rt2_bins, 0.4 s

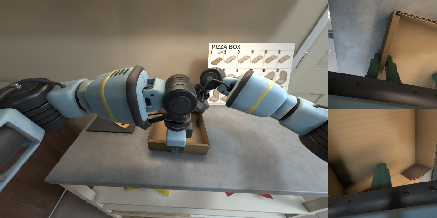R 597 -53 16, 2 44 -90, 3 90 44, 0. L 439 -19 22, 3 0 -100, 100 -4 3, 15. Base. Head 3 39. Camera 224 4 360, 78 4 -63, 5 -100 0

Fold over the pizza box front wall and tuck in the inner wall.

0 128 128 128 128 128 128 255 129 128 129 128 128 128 177 128 128 128 128 128
